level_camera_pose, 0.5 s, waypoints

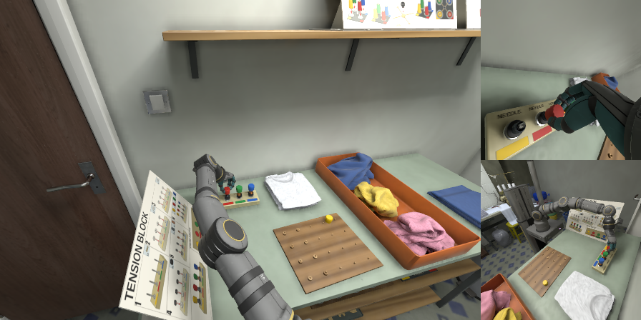R -59 591 654, 0 100 0, 68 0 73, 21, tips 13 23 104, 20 56 105, 6 57 105. Base. Camera 1482, 0 56 83, 100 0 0
R485648414500600500568500573021t500500500i500500500m500500500 B500500500

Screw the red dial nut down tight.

R485648414500600500503500600028t500497500i500504500m500504500
